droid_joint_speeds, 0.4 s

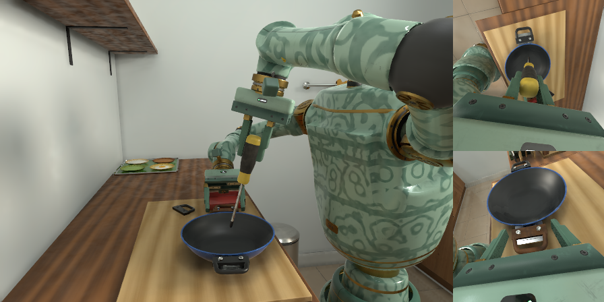R joints 72 57 -75 123 -99 43 -39, 452 -71 72, 13 81 -57, 99 -17 0, 88. L joints 129 42 -85 121 -111 112 103, 442 135 266, 23 -8 -97, 82 -51 24, 29. Torso joints 223. Base. Camera 621 699 384, -22 -96 -19, -97 22 -1

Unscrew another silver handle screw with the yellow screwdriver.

[0.00, -0.02, -0.01, -0.01, -0.02, 0.00, 0.02, 0.20, 0.00, 0.00, 0.00, 0.00, 0.00, 0.00, 0.00, 1.00, 0.000, 0.000, 0.000, 0.000]
